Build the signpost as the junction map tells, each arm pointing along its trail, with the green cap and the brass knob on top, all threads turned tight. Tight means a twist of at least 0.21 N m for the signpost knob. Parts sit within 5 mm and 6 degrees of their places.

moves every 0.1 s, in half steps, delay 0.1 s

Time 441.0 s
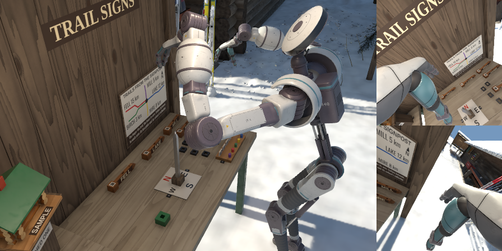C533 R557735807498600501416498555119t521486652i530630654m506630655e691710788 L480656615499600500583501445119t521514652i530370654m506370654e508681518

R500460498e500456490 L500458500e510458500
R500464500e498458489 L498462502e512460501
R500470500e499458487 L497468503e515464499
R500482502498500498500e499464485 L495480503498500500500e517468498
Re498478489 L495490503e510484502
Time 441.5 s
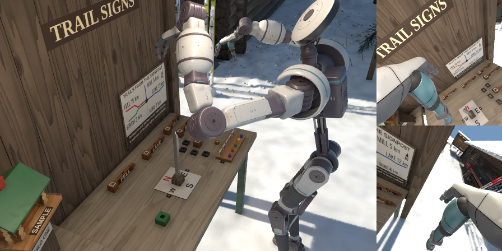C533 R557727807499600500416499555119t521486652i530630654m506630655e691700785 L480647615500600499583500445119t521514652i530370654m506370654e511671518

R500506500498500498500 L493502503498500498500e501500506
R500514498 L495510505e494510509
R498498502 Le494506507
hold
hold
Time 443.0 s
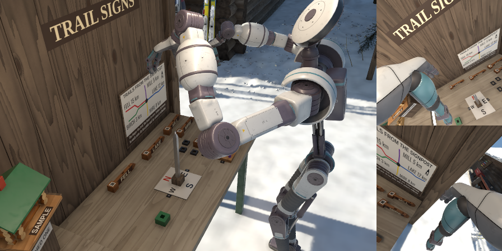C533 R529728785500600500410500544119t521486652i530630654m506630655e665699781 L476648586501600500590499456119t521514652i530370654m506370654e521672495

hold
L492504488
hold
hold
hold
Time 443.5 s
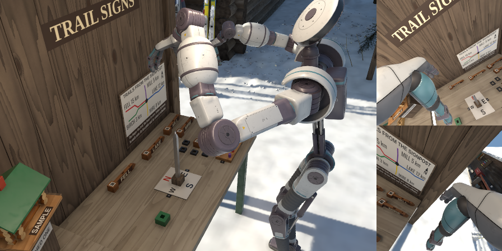C533 R528728785500600500410500543119t521486652i530630654m506630655e665699781 L475649585501600499590499456119t521514652i530370654m506370654e521672495

hold
hold
hold
R495498493
R494500490495502503500
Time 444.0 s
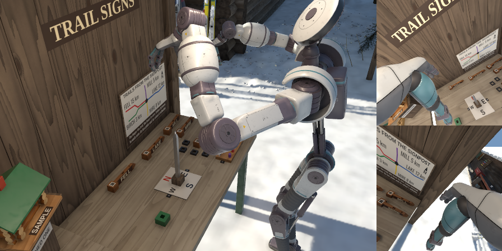C533 R529728786500600500410500544119t521486652i530630654m506630655e665699781 L476648587501600499590499456119t521514652i530370654m506370654e520672495

R492500488490504506500
R491502488486506509500
R486502480483506512500
R481502473477508513500
R477498468472510516500e504504499
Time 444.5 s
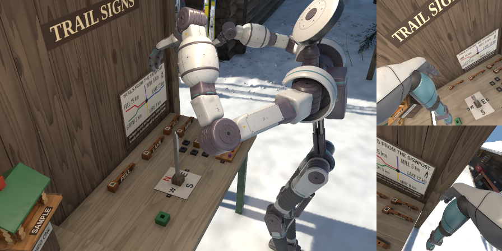C533 R526729781492599487412499548119t521486652i530630654m506630655e666701780 L476648587501600499590499456119t521514652i530370654m506370654e520672495

R473496463467512517500e506504499
R474494461463516518500e509508498
R472490461458518521500e509512496 L500500500
R470482460452518524500e511512496
R472480461448520523500e513514497
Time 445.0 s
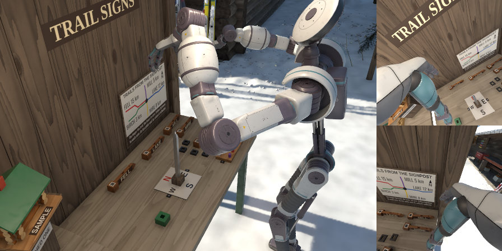C533 R517725768470583453421505561119t521486652i530630654m506630655e667703780 L476648586501600499590499456119t521514652i530370654m506370654e521672495

R472474461442522522500e513516497
R471464465437524523500e513514495
R472458471431526523500e513514495
R474456478425528522500e513518495
R477454484419528521500e513520495
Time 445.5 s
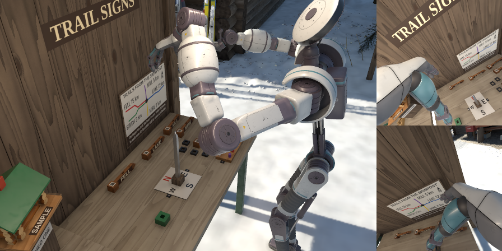C533 R508713759444538426433531567119t521486652i530630654m506630655e670707779 L476649586501600499590499456119t521514652i530370654m506370654e520672495

R477448493415528522500e514520493
R481444504411526521500e512520492
R483448511405526519500e510524492
R485454519401526519500e507530489
R488462526397524520500e505532489
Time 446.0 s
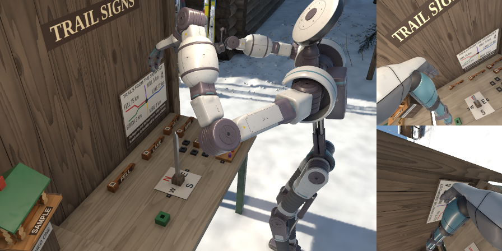C533 R503699761427475437439565545119t521486652i530630654m506630655e673713777 L476648586501600499590499456119t521514652i530370654m506370654e520672495

R492470535393522519500e501536488
R493488539389520518500e497542485
R494500544387518519500e493544484
R498514547384518521500e492546482
R502542548383516519500e490552479
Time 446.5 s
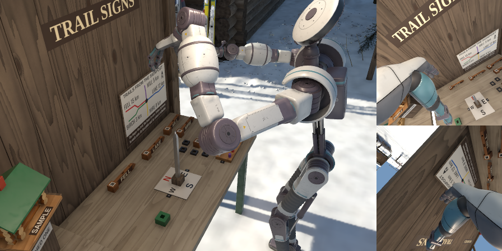C533 R502694775429430502431570484119t521486652i530630654m506630655e672723773 L476648586501600499590499456119t521514652i530370654m506370654e521672495

R504556544383516520500e491554477
R509572543382518522500e489552475
R513588540382520522500e490552473
R519596535384522525500e490552471
R522604528386524525500e488552471
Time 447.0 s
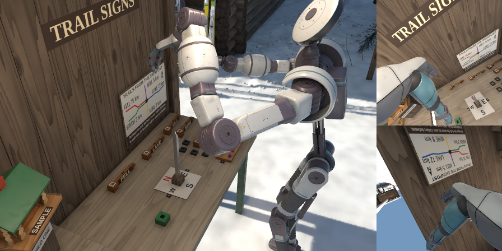C533 R505714789447462576416515449119t521486652i530630654m506630654e669736767 L476648586501600499590499456119t521514652i530370654m506370654e521672495

R527606518389528526500e489552469
R530600511394532525500e486548470
R533594501400534524500e486544470
R534586493408536524500e484540472
R534578485415536522500e484538472
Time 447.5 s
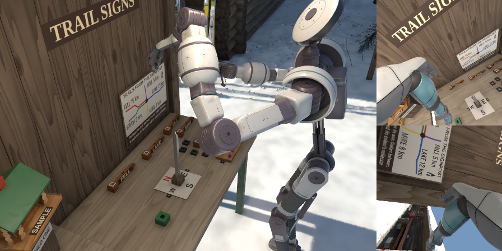C533 R515745792474541587409459493119t521486652i530630654m506630654e667748759 L476648586501600499590499456119t521514652i530370654m506370654e521672495

R532570477422536519500e481536473
R531562470427536514500e479534475
R531556464434536512500e479530475
R530550460439534509500e481528477
R531544456443532508500e483524478
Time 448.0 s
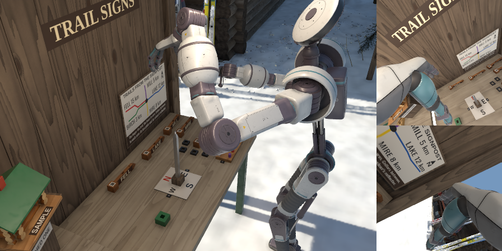C533 R524761783488581557419459542119t521486652i530630654m506630654e663756753 L476648586501600499590499456119t521514652i530370654m506370654e521672495

R529542453448528505500e484524480
R527534453454526502500e484520480
R525530454459524499500e484518482
R522522456463522500500e485514484
R521520460467520499500e487514485
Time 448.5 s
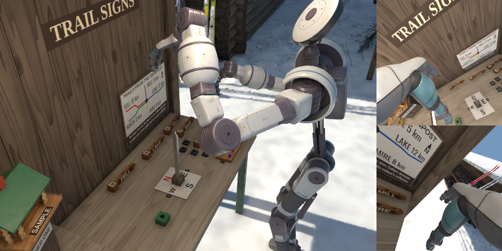C533 R531771769496598522433481572119t521486652i530630654m506630654e660761747 L476648586501600499590499456119t521514652i530370654m506370654e521672495

R520516466472518498500e489512487
R515512469476514497500e488510489
R514510474482512496500e492508492
R511508480486510497500e493506494
R507504485490506498500
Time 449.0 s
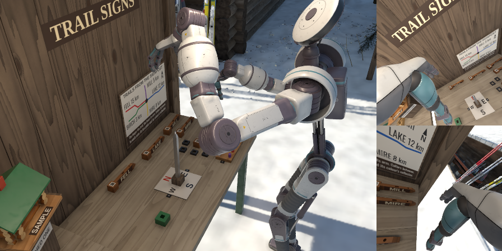C533 R536774761499600503443497582119t521486652i530630654m506630654e658764745 L476648586501600499590499456119t521514652i530370654m506370654e521672495

R504502491494502499500
hold
hold
hold
L491518504t500497501i500503501m500503500e509496490
L480538506498500502500t500494501i500506501m500507500e517496477
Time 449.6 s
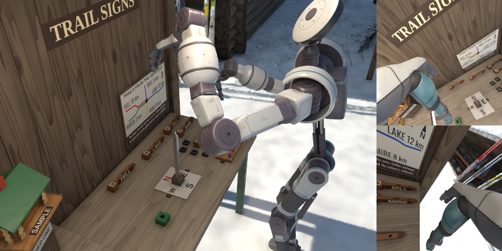C533 R537774760500600500444500583119t521486652i530630654m506630654e658764744 L476648587501600499590499456119t521514652i530370654m506370654e521672495

L467560509495500503500t500491501i500509501m500510500e515506481
L459574511495500503500t500490501i500510500m500511500e509520488
L451590516493500503500t500490500i500510500m500511500e506528491
L447596515493500505500t500489500i500510500m500511500
L447598517493500505500t500490500i500510500m500511500
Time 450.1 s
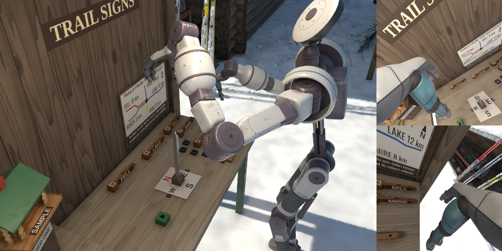C533 R537774760500600500444500583119t521486652i530630654m506630654e658764744 L466666589499600494590498456094t522500654i530385655m506385654e523676492

L447600515493500505500t500490500i500511500m500511500
L449600517492500506500t500489500i500511500m500510500
L447598517492500506500i500504500m500505500
L447600517493500505500t500498500i500504500m500504500
L447600517495500505500t500502500i500500499m499500500
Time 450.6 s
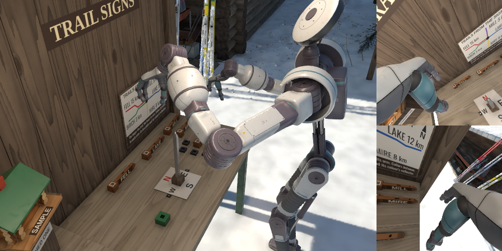C533 R537774760500600500444500583119t521486652i530630654m506630654e658764744 L451694593495599487590498456066t522485653i530399655m506399654e522685493

L447600515495500505500t500497500i500505500m500502500
L449598515492500506500t499500500i500501500m500501500
R500500500 L449600515492500506500t500499500
L449600517493500505500t500499500
L447600517493498505500
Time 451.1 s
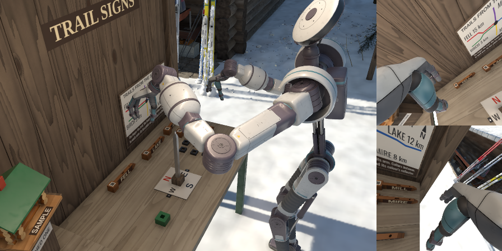C533 R537774760500600500444500583119t521486652i530630654m506630654e658764744 L439717596492598481590499456064t521485653i530401655m506401655e520694498

L447598517492500506500
L447600515492500506500
L449600515493500505500e487534532
L449600515493500505500e486532536
L447600515492500506500e487534538
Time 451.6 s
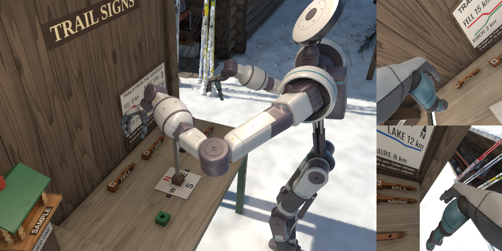C533 R537774760500600500444500583119t521486652i530630654m506630654e658764744 L426742600490596475590498456062t522484653i530401655m506401655e516703507

L449598517492500506500
L449600517494500507500
L449602515495500505500
L449600515493500505500
L449600515492500506500e488536555
